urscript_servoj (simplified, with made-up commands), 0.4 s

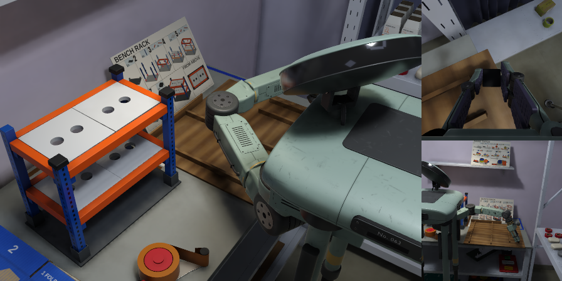R joints 27 96 88 87 83 60 2, 352 -654 80, -24 -48 -85, -90 44 0, 31. Torso joints 616. Base. Camera -35 729 1043, 42 -65 -63, -83 -56 2
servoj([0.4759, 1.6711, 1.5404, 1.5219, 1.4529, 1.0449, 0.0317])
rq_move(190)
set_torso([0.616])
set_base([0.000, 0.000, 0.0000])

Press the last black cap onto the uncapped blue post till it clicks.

servoj([0.4748, 1.6796, 1.5349, 1.5198, 1.4439, 1.0563, 0.0292])
rq_move(208)
